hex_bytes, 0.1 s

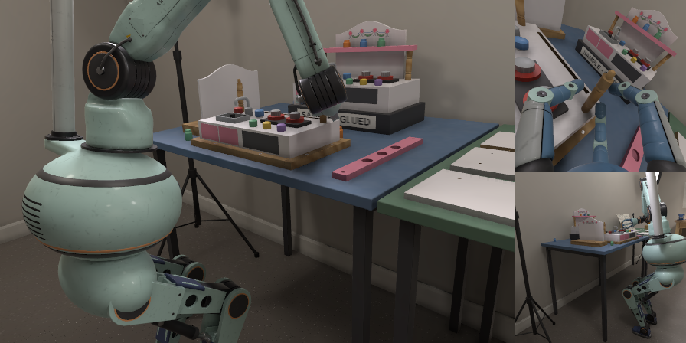R 159 165 1002, 16 23 96, 98 3 -17, 38, tips 0 -36 147, 20 11 147, -19 12 147. Base. Camera 1060, -2 32 95, 100 7 0

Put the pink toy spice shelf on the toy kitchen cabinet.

82583B7A2800800800BBF800800800800800800800800800800800800
